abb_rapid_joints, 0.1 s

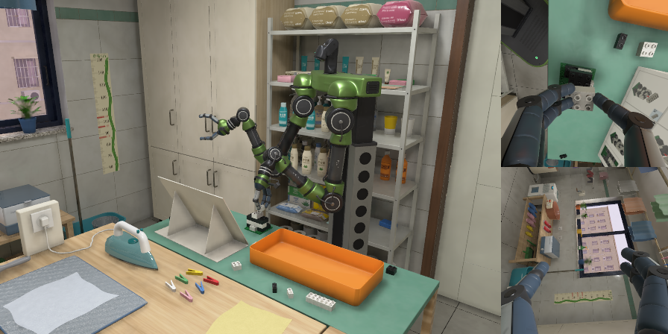R joints 14 17 139 0 -106 0, 609 -355 405, 97 -25 0, 0 0 100, 106, tips 0 -63 146, 12 61 147, -12 61 147. L joints -20 -4 137 -35 -105 -137, 418 165 131, 4 -1 -100, 76 65 2, 25, tips 0 20 144, 12 -22 146, -12 -22 147. Torso joints 562. Base. Camera 889 1830 840, -23 -93 -29, -97 25 0
T_ROB_R: MoveAbsJ [14.2,17.2,139.2,0.0,-106.1,0.0], vmax, fine, tool0;
T_ROB_R: g_MoveTo 106.4;
T_ROB_R: Set_thumb [0.0,-62.6,145.8];
T_ROB_R: Set_index [11.5,60.9,146.5];
T_ROB_R: Set_middle [-11.5,61.0,146.6];
T_ROB_L: MoveAbsJ [-19.8,-3.7,136.6,-35.3,-104.8,-136.7], vmax, fine, tool0;
T_ROB_L: g_MoveTo 24.6;
T_ROB_L: Set_thumb [0.0,19.8,143.9];
T_ROB_L: Set_index [11.5,-22.0,146.5];
T_ROB_L: Set_middle [-11.5,-21.8,146.5];
Set_torso [562.2];
Set_base [0.0,0.0,0.0];

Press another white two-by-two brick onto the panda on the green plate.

T_ROB_R: MoveAbsJ [14.3,17.2,139.3,0.0,-106.1,0.0], vmax, fine, tool0;
T_ROB_R: g_MoveTo 106.3;
T_ROB_R: Set_thumb [0.0,-62.5,145.9];
T_ROB_R: Set_index [11.5,60.8,146.5];
T_ROB_R: Set_middle [-11.5,60.8,146.6];
T_ROB_L: MoveAbsJ [-18.2,-5.4,135.8,-31.7,-101.8,-142.0], vmax, fine, tool0;
T_ROB_L: g_MoveTo 9.7;
T_ROB_L: Set_thumb [0.0,-8.2,129.9];
T_ROB_L: Set_index [11.5,5.0,135.5];
T_ROB_L: Set_middle [-11.5,5.2,134.5];
